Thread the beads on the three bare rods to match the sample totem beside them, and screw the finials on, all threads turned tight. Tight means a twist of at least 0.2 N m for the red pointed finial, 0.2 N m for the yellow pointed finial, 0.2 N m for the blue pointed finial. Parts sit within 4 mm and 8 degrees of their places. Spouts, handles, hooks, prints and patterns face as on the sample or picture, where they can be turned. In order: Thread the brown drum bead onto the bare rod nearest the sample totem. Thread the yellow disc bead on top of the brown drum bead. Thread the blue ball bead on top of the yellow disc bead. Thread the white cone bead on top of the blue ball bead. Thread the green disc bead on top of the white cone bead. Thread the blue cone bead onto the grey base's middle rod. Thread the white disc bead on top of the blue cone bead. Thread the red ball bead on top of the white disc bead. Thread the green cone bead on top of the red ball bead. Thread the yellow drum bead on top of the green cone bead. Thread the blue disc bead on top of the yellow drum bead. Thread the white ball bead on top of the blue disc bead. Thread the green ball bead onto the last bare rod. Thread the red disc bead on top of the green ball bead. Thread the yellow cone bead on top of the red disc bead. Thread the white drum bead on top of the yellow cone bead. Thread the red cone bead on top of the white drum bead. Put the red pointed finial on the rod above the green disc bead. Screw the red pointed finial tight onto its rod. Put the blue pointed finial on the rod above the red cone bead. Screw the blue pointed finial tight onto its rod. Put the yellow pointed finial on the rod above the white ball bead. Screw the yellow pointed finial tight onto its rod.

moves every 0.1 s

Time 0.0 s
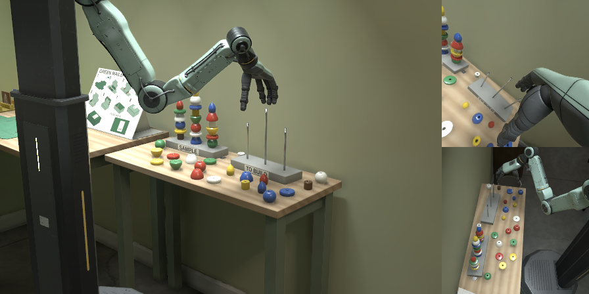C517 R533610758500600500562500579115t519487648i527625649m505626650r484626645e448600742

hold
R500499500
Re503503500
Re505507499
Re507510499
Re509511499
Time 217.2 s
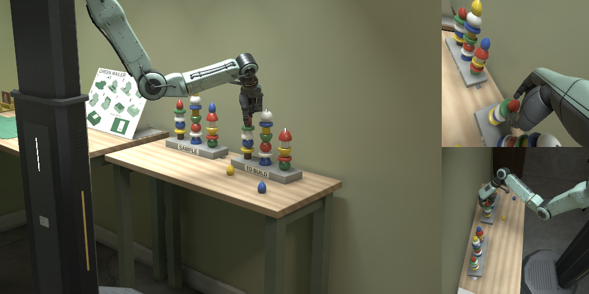C517 R530637806501600500519500598025t519525648i520587650m508553589r487549580e444593759

R500500500500460501500
R500499500500458501500
R500500500500459501500
R500500500499461501500
R499499500499463501500
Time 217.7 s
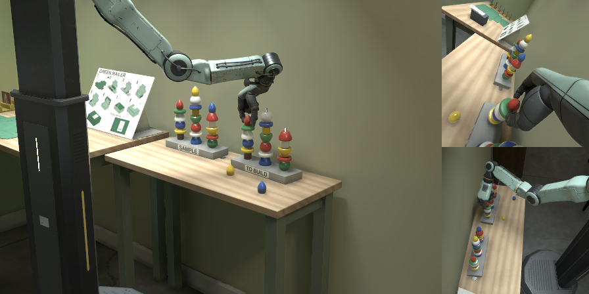C517 R530637806501600500445500584025t519525648i520587650m508553589r487549580e465578764

R499499500499467501500
R499499500499472500500
R500499500500484500500
hold
hold
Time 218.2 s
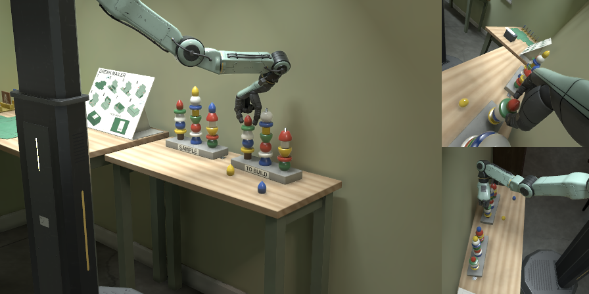C517 R530637806500600500421500561025t519525648i520587650m508553589r487549580e476566770

hold
hold
hold
R500500500499501500500t500503500i500497500
R500500500499502500500t500507500i500493500
R500499500500503500500t500509500i500490500
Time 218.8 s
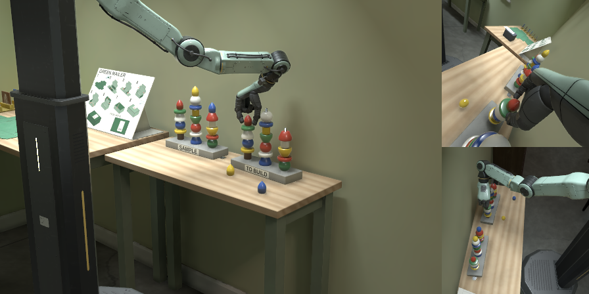C517 R530637806500600499422500563021t519528648i520584650m508553589r487549580e476566770

R499499500500503500500t500510500i501489500
R499500500500503500500t500509500
Rt501503499i501495498
R500501500500502500500t502514496i502486495m500500497r500500497
R500501500500505500500t503524492i504476491m500499496r500500496
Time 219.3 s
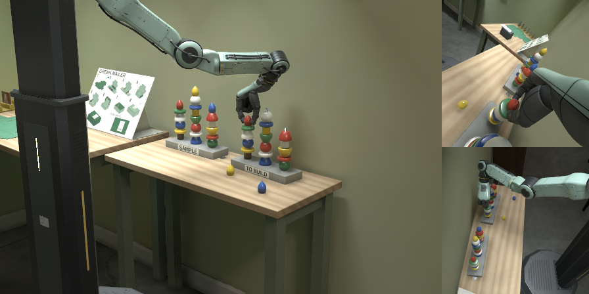C517 R530637806500600499425500566013t519533649i521578650m508553589r487549579e474568769

R500501500500514500500t504526491i504475491m500500496
R500501500500524500500t504527491i504473491m500500496r500500497
R499501499500532500500m500500496r500500497
R499502499501537500500m500500496r500500497
R499502500501536499500t506526491i505474490m500500496r500501497
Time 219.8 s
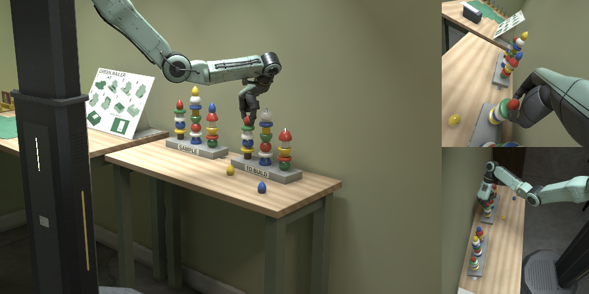C517 R531637806500600500464500593011t517534648i521576650m508553582r487549573e462580763

R499503500500532499500m500500496r500501497
R499503500500522500500
Ri503475491m500500497r500501497
R499503500500502500500
Rt509527492m500501498r500501498
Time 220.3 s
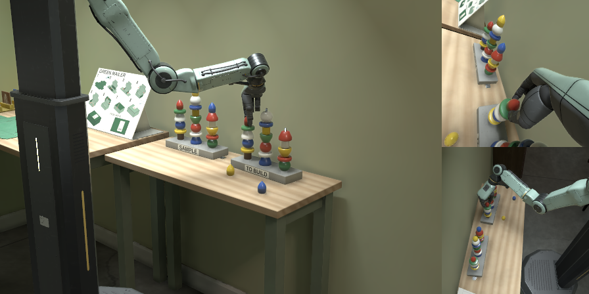C517 R531637806500600500496500600011t516534648i521576650m508553577r487550569e453588760

hold
R499503500500505500500
R499503500500514500500
R499503500499519500500
R498503500499520500500
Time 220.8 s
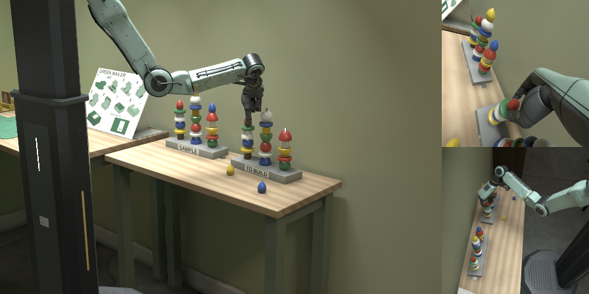C517 R531637806500600500514500599012t517533648i521576650m508554576r487551568e448591759

R498503500500515500500t508528491r500501499
R499503500500507500500
hold
hold
R499503500500508500500t510528491i504476491
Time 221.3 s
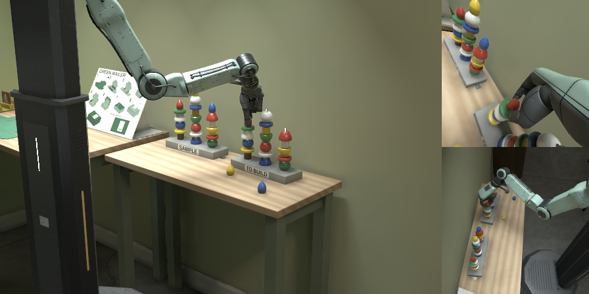C517 R531637806500600500527500596012t517533648i521576650m508554576r487552567e444593759

R499503500500517500500
R498503500500520500500
R498503500500518500500
R498503501500511500500
hold
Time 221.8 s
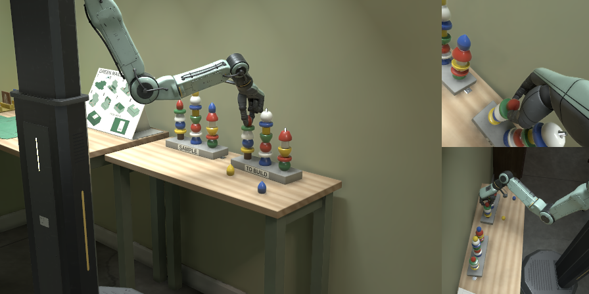C517 R531637806500600500553500585012t518533648i521576650m508554576r487552567e436596758

hold
R499503501499508501500
R499503501499516501500
R498503500500519500500
R498503501500518499500
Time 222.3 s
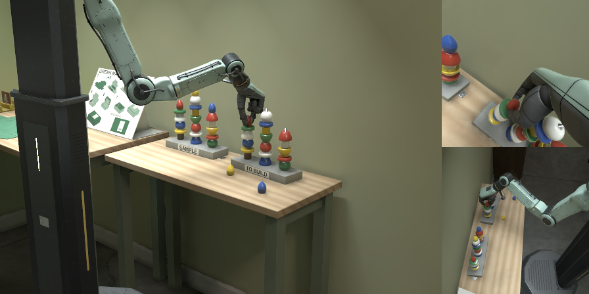C517 R531637805500600500569500573012t517534648i521576650m508554576r487552567e433598759

R499503501500511500500t511528491
hold
hold
R499502501499501500500
hold
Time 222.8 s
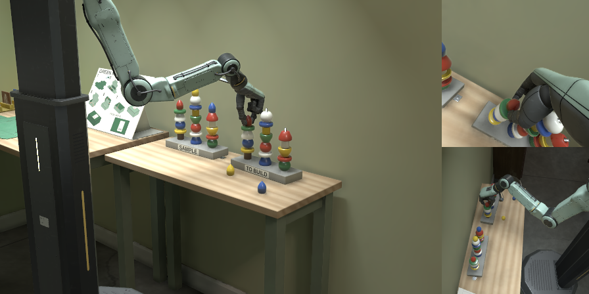C517 R531637805500600500575500566012t517534648i521576650m508554576r487552567e430598759

hold
Rt510521494i503482494
Rt504507499i501494499
Rt500499500i500501500
hold
Rt501499500
Ri499500500
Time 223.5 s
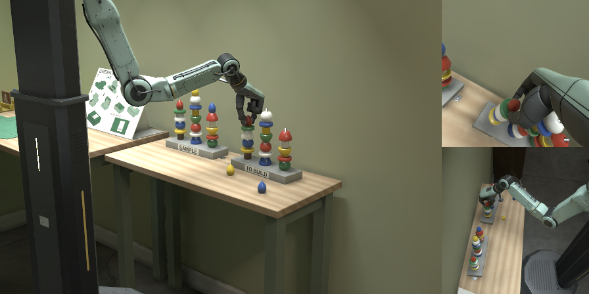C517 R531637806500600500576500565016t516531648i521578650m508554576r487552567e430598759

Rt501498500i499502500
Rt502494500i499507500m500499503r500499503
Rt502493500i499509499m500497505r500499506
R500500500t502496500i499506500m500498509r500499506
Rm500499508r500499507
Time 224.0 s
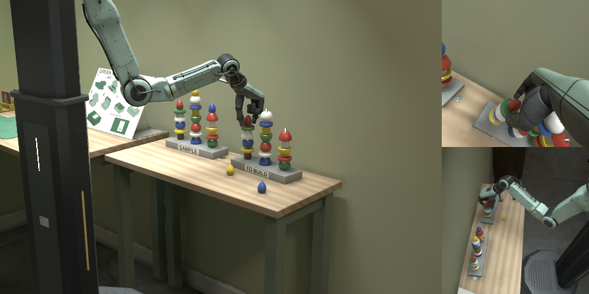C517 R530638806500600499576500565025t519525648i519587650m508551583r487550573e430598759

Rt501501500m500501507r500499506
Rr500498505
Ri500499500
Rm500501502
Rr500500501
hold
Ri500498500
R500499500500501500500t500504500i500495500
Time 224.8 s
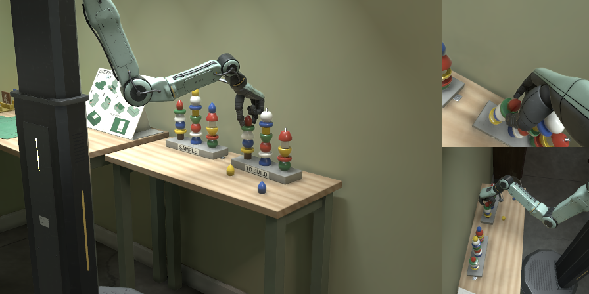C517 R530638806500600499576500565025t519526648i519586650m508552590r487548580e430598759

R500498500500502500500t500508500i501492500
R499498500500503500500t500510500i501490500
R499499500500503500500t500510500i501489500
R500499500500503500500t500497500i500498500
R500500500500502500500t501507498i501491497m500500498r500500498
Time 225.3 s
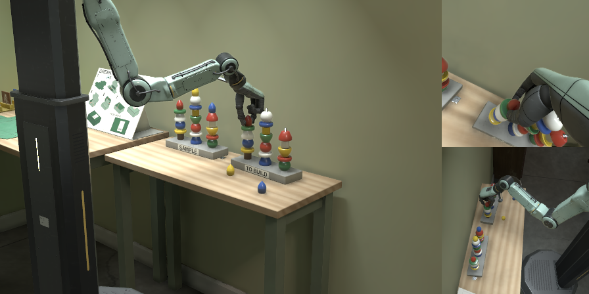C517 R530637806500600500579500561014t519532649i520578651m508553590r487548580e429599759

R500501500500502500500t502518494i503481493m500499496r500500496
R500500500500503500500t503527491i504474490
R499499500500503500500m500500496r500500496
R499499500500504500500t503526492i504474491m500500496r500500497
R500500500500510500500m500500496r500500497
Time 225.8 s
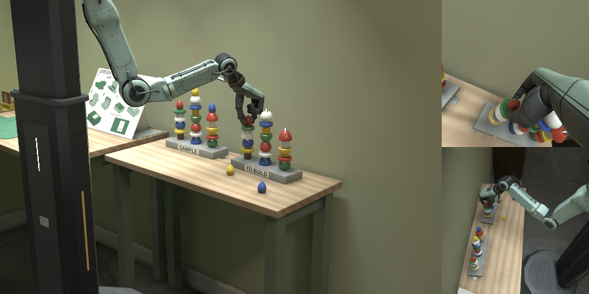C517 R530637806500600500582500557011t518534648i521576650m508552584r487549574e428599759

R500501500500517500500t504526492m500500496r500501497
R499502499500520500500
R500502499499519500500t508526492m500500496r500501497
R500502499499512500500
Rt511526492i504475491m500501497r500501497
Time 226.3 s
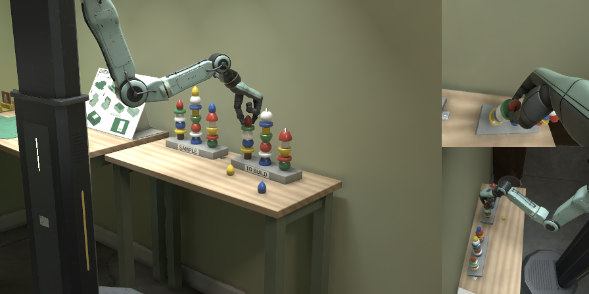C517 R530637806500600500595500530010t514534648i521575650m509552578r487550570e426599761

R500502498
hold
Rt512527492i504476491m500501499r500501499
hold
hold
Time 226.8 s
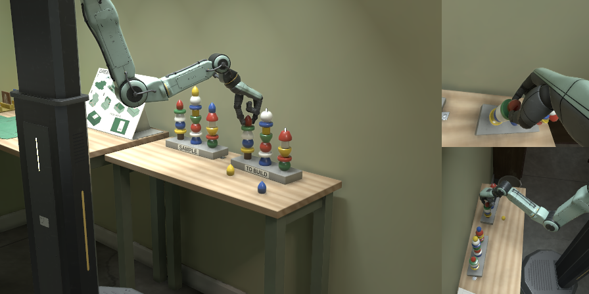C517 R530637806500600500595500530011t514534648i521575650m509554576r487551568e425600761

hold
Rt506514497i502488496
Rt499500500i500499500
Rt500499500i500501500
hold
Rt501500500i499500500
Rt500499500i499501500
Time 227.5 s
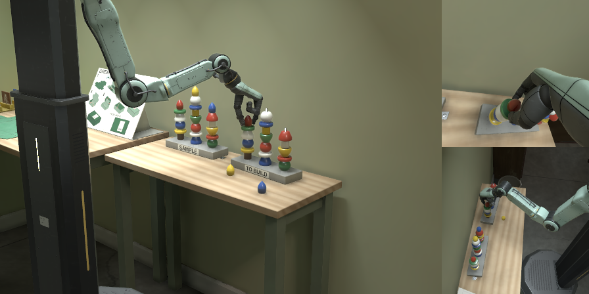C517 R531637806500600500596500530015t514532648i521578650m509554576r487551568e425600761

Rt501495500i499505500m500500501r500500501
Rt503491500i499509499m500501504r500498506
Rt504494500i499509499m500498508r500497508
Rt503498501i499505500m499500507r500497508
Rt502501501i500501501m499500507r500499506
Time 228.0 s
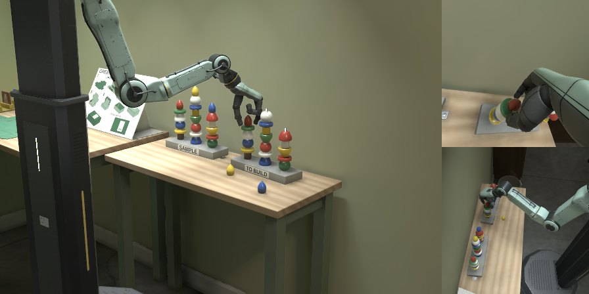C517 R530638805500600500596500529026t518525648i519587649m508553583r487548575e425600761

Rm500499506r500500504
Rt501501500
Rm500500502
Rm500500501
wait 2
R500499500500502500500t500503500i500495500
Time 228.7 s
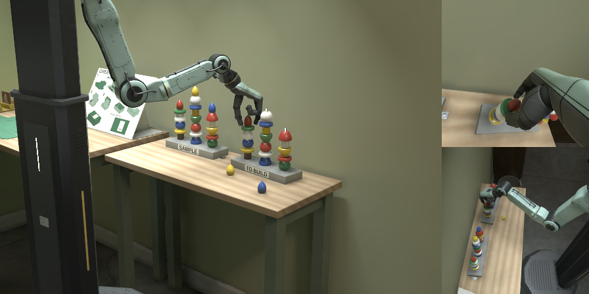C517 R530638805500600500596500529024t519526649i520587650m508552589r487548579e425600761

R500498500500503500500t501507500i501492500
R499498500500503500500t501510500i501489500
Rt500511500i501489500
R500499500500502500500t500499500i501493500
R500499500500503500500t501508498i502489497m500500499r500500499
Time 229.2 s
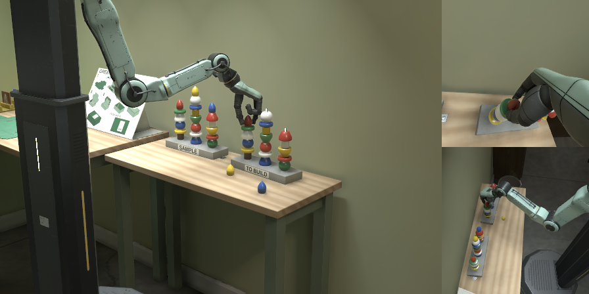C517 R530637805500600500597500524014t519532649i521578651m508552589r487548579e425600761

R500500500500503500500t502519494i503480493m500500496r500500497
R500500500500503500500t503529490i504472489r500500496
R499499500500503500500i504473489m500500496
R499499500500504500500t504530490i505472489m500500496r500500497
R500500500500510500500t505529490i505471489m500500496r500500497
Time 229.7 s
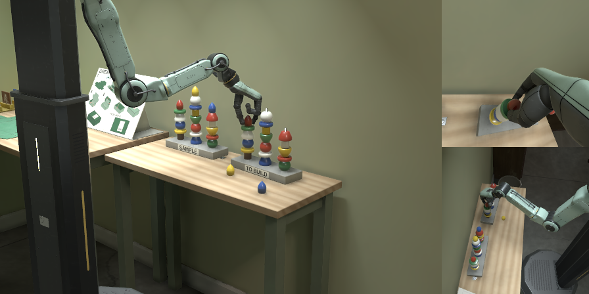C517 R530637806500600500599500517011t517534648i521577650m508552583r487548574e425600761

R500501499500517500500m500500496r500500497
R500502499499521500500t507529490m500500496r500501497
R500502499499520500500
R499502498500512500500t511529491m500500497r500501497
hold
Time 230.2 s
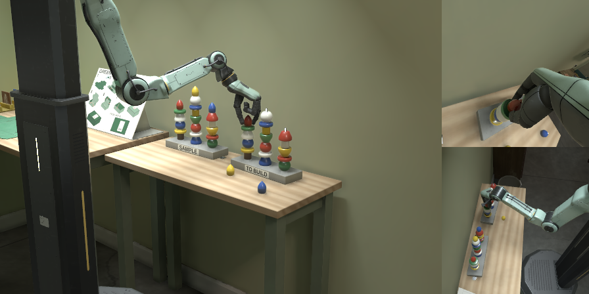C517 R531637806501600500599500489011t513534648i521576650m509553578r487550570e426599765

R499502498t513529491i505472490m500501498r500501498
R499502498499501501500
Rt514529491m500501499r500502499
hold
hold
Rt514530490r500500499
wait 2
Rt508516497i501486496
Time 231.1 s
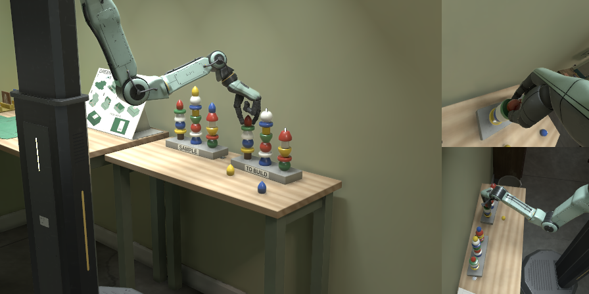C517 R531637806500600500599500488012t515534648i523576651m509554576r487552567e426599765

Rt499500500i500499500r500500501
Rt500499500i500501500
hold
Rt501500500
Rt501499500i500500499
Rt501495500i499504500m500500501
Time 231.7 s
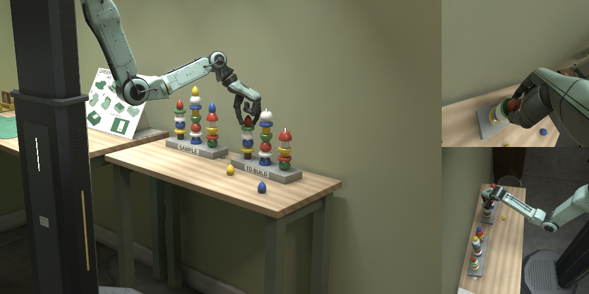C517 R530638805500600500599500488016t515531648i523579650m509554576r487552568e426599765

Rt503491500i497509499m500499506r500498505
Rt504494500i497509499m500500507r500497508
Rt503498500i498505499m499500507r500497508
Rt502501500i499501500m499500507r500499506
Rm500499506r500500504
